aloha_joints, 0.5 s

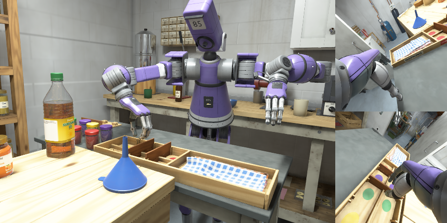R joints 105 40 -75 65 109 -71 -59, 606 -177 91, 1 0 -100, 21 98 0, 26, tips 15 26 125, 21 67 125, 4 68 126, -13 68 122. L joints 119 78 -88 126 62 -63 49, 493 269 162, 9 -1 -100, -99 11 -9, 96, tips 15 12 123, 21 -106 124, 4 -106 125, -12 -107 121. Torso joints 415. Base. Camera 1385 151 333, -94 -27 -18, -28 96 3
[2.078, 1.364, -1.533, 2.207, 1.086, -1.094, 0.849, 1.00, 0.015, 0.012, 0.123, 0.021, -0.106, 0.124, 0.004, -0.106, 0.125, -0.012, -0.107, 0.121, 1.831, 0.698, -1.304, 1.135, 1.909, -1.243, -1.028, 0.27, 0.015, 0.026, 0.125, 0.021, 0.067, 0.125, 0.004, 0.068, 0.126, -0.013, 0.068, 0.122, 0.415, 0.000, 0.000, 0.000]

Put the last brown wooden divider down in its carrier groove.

[2.078, 1.364, -1.533, 2.207, 1.085, -1.095, 0.849, 1.00, 0.015, 0.012, 0.123, 0.021, -0.106, 0.124, 0.004, -0.107, 0.125, -0.012, -0.107, 0.121, 1.824, 1.108, -1.328, 1.613, 1.815, -1.062, -0.599, 0.27, 0.015, 0.026, 0.125, 0.021, 0.067, 0.125, 0.004, 0.068, 0.126, -0.013, 0.068, 0.122, 0.416, 0.000, 0.000, 0.000]
